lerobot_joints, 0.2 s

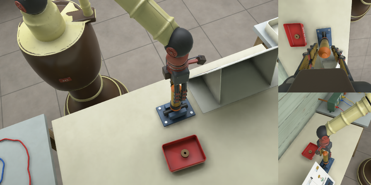R joints -48 29 25 71 0 55 131, 490 505 185, 1 0 -100, -99 -11 -1, 54. Torso joints 246. Camera 932 381 995, -50 -2 -87, 16 98 -11
{"j1.pos": -47.7, "j2.pos": 29.5, "j3.pos": 24.9, "j4.pos": 70.6, "j5.pos": -0.3, "j6.pos": 54.6, "j7.pos": 131.4, "grip.pos": 41, "t1.pos": 245.8}

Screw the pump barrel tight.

{"j1.pos": -47.6, "j2.pos": 28.0, "j3.pos": 23.6, "j4.pos": 70.5, "j5.pos": -0.1, "j6.pos": 57.4, "j7.pos": 131.2, "grip.pos": 71, "t1.pos": 245.9}
